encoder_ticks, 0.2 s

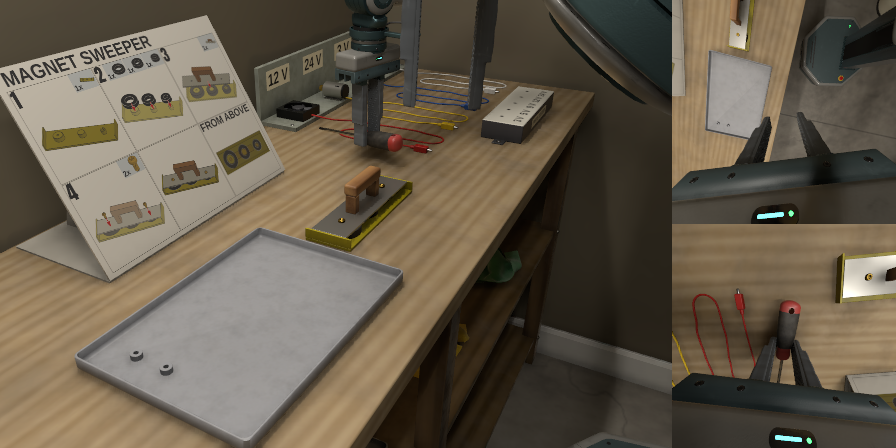R joints 101 38 -106 93 -81 80 -103, 650 -226 42, -1 1 -100, 40 92 1, 28. L joints 126 56 -89 120 123 -105 -11, 431 290 296, 0 -1 -100, -98 -18 0, 48. Torso joints 629. Camera 338 875 473, 28 -83 -48, -95 -32 0
3201,2477,838,3108,1125,2957,876,28,3478,2691,1036,3416,3450,850,1924,48,629

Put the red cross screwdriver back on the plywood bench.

3178,2476,831,3111,1102,2935,880,18,3478,2691,1036,3416,3451,850,1924,48,629
